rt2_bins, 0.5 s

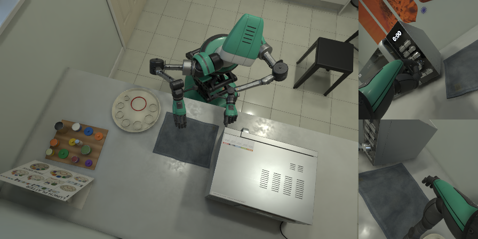R 383 -494 198, 2 0 -100, 94 -33 2, 96, tips 15 -31 112, 21 124 112, 4 124 113, -13 125 109, -29 121 89. L 532 -238 67, 58 -35 -74, -63 39 -68, 0, tips 33 -78 95, 29 -110 122, 5 -40 64, -10 -38 59, -22 -38 54. Base. Camera 858 -754 1522, -32 16 -93, 46 89 0

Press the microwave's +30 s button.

0 128 128 128 128 128 128 0 128 128 128 128 128 128 128 128 128 128 128 128 128 128 128 149 109 168 128 128 128 255 128 128 128 128 128 128 128 128 128 128 128 128 128 128 128 128 128 128
